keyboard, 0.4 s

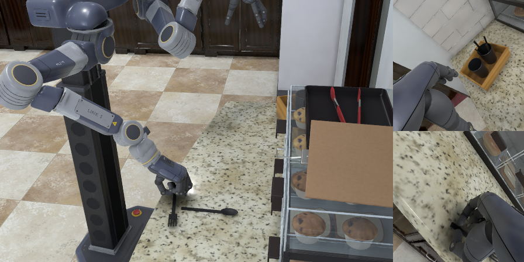R -97 850 1045, 0 99 -14, 100 0 -3, 1, tips 18 35 106, 19 58 107, 7 43 71, -10 40 63, -21 39 57. L 139 506 1525, 0 100 0, -95 0 31, 96, tips 15 12 123, 21 -106 124, 4 -106 125, -12 -107 122, -28 -104 102. Camera 852, -2 52 86, 100 4 0

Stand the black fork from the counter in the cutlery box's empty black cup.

R> d1 r24 x1 index -1 -1 1 middle 0 0 -3 ring 0 0 -2 little 0 1 -2
